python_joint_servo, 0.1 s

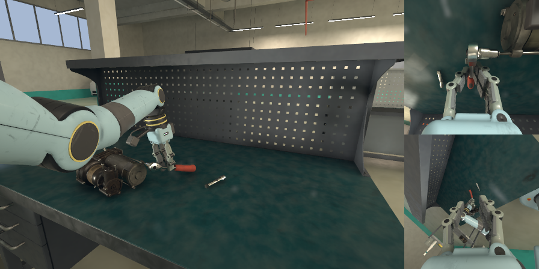R joints 115 -11 10 24 -97 -112, 688 -26 510, 31 40 -86, -67 -55 -49, 34. L joints 60 19 42 19 -93 -30, 664 406 57, 15 -12 -98, 30 95 -7, 9. Torso joints 394. Head 26 16. Camera 160 41 338, 87 42 -27, 44 -90 0
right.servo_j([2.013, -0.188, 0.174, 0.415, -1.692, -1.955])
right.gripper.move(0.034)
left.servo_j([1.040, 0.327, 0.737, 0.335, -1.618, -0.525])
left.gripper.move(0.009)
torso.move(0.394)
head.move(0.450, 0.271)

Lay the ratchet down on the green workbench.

left.servo_j([1.035, 0.325, 0.750, 0.335, -1.625, -0.521])
left.gripper.move(0.000)
